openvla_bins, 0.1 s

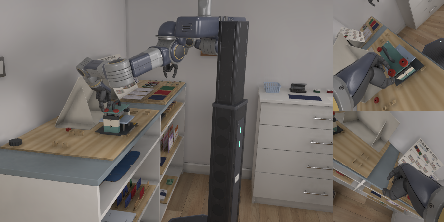R 22 -213 2063, 0 96 27, -98 -6 19, 17, tips 15 25 124, 15 69 125, 6 43 74, -10 40 66, -22 39 60. L -292 -15 1625, -1 96 28, -36 25 -90, 17, tips 16 -24 125, 15 -69 126, 7 -44 74, -9 -40 65, -21 -39 58. Base. Camera 569, 1 -96 -27

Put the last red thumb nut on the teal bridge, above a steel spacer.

128 128 128 128 128 128 44 128 128 128 128 128 128 128 128 128 128 128 128 128 128 128 127 119 126 128 119 126 45 128 128 128 128 128 128 128 128 128 128 128 128 128 128 128 128 128 128
